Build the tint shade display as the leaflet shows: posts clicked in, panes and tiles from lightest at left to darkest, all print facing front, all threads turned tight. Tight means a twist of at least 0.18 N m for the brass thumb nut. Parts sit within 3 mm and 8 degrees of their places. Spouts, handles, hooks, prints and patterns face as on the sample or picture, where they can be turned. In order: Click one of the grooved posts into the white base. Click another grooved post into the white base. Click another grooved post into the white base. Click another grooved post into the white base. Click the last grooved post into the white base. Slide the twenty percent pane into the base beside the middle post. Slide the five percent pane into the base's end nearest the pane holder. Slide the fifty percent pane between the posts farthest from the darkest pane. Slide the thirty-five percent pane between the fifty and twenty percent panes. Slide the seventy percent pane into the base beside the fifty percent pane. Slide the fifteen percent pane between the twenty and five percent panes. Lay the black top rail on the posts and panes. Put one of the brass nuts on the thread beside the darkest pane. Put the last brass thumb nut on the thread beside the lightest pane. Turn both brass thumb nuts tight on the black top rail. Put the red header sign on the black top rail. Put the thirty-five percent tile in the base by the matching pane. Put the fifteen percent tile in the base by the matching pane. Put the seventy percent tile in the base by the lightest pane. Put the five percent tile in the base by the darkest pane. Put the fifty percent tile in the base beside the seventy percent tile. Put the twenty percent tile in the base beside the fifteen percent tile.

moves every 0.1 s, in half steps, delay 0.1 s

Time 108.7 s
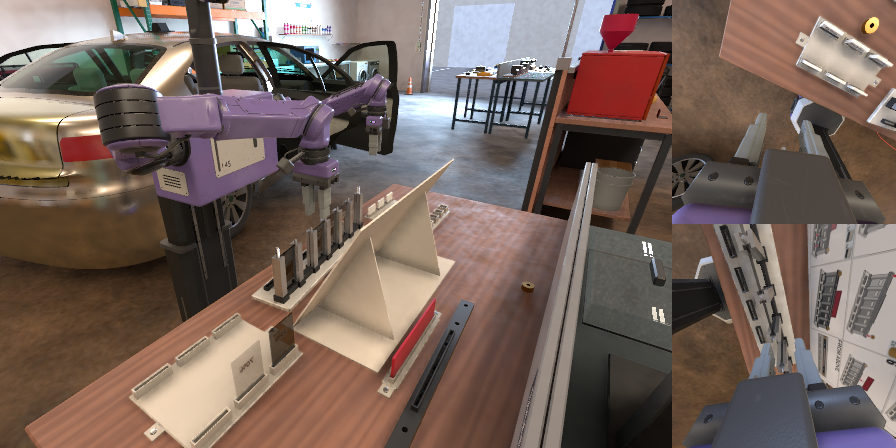C526 R485588443501600501587499450029e422523392 L532588577500600499468499405046e471562627

R452502365
R452502365498504502500
R452502365
R452502365
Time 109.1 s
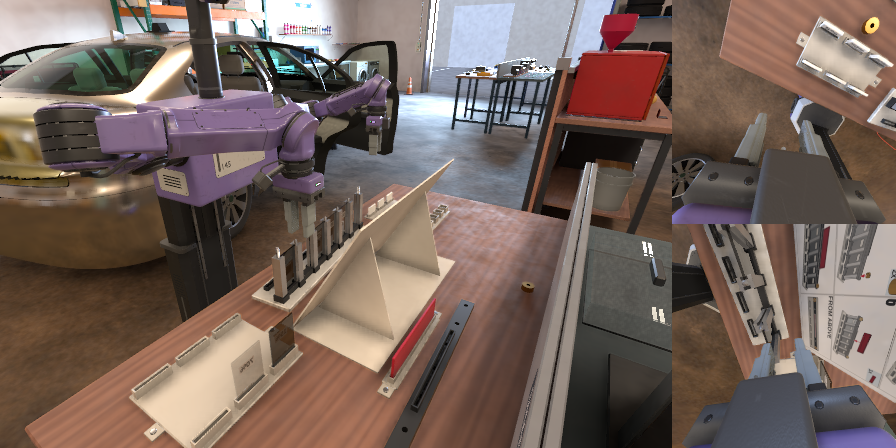C526 R478588421501600500586499449029e405528384 L532588577500600499468499405046e471562627

R451504367500502502500e414538483
R453508367500504502500e421544487
R453516367
R455526366498504500500
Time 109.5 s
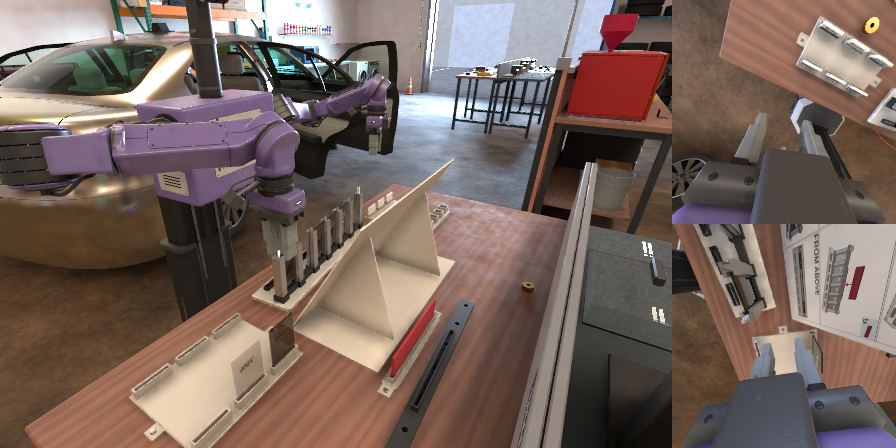C526 R471589399501600501585500447029e390533380 L532588577500600499468499405046e471562627

R455536367498504500500
R456546374498506500500
R457550386
R464548402
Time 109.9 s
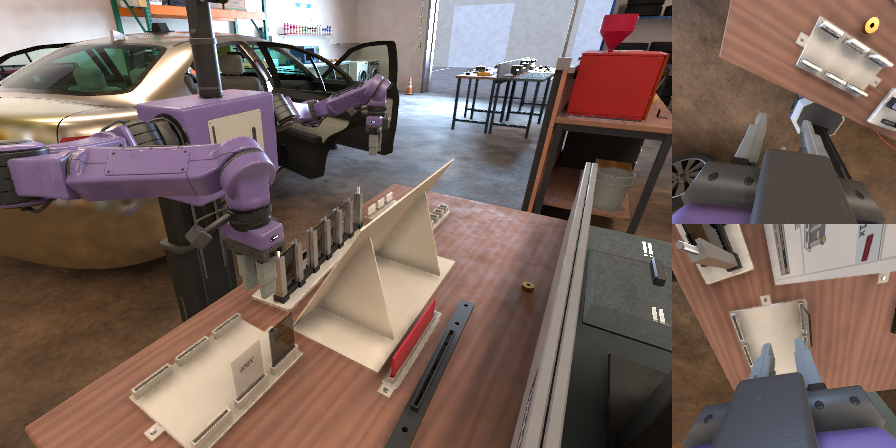C526 R464594378501600501584499445029e380539380 L532588577500600499468499405046e471562627

R473538427
R480526449498502502500
R489514473
hold
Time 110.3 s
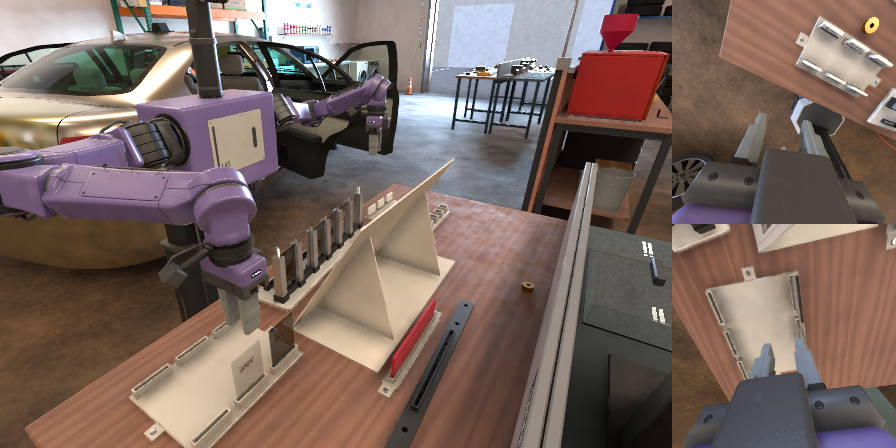C526 R459600366501600500583500444029e376542380 L532588577500600500468499405046e471562627

R498502498500500500500
hold
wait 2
R504500493
R508502483
